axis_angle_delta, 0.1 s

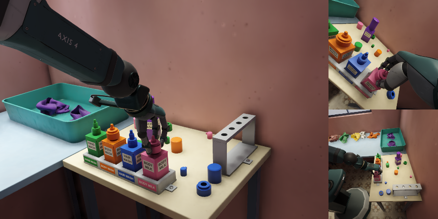R 510 82 913, 0 3 -100, 99 10 0, 27, tips 11 26 124, 25 66 125, 5 69 125. Base. Camera 7 -395 1269, 71 61 -35, 63 -78 -7

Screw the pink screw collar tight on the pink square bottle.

position: 0.0 -0.2 0.0; rotation: 0.56 0.02 -0.83 13.3; gripper: 1.1; thumb: 1.0 4.1 -1.8; index: -0.4 -2.0 -0.7; middle: 0.0 -2.1 -0.8
base: 0.0 0.0 0.0
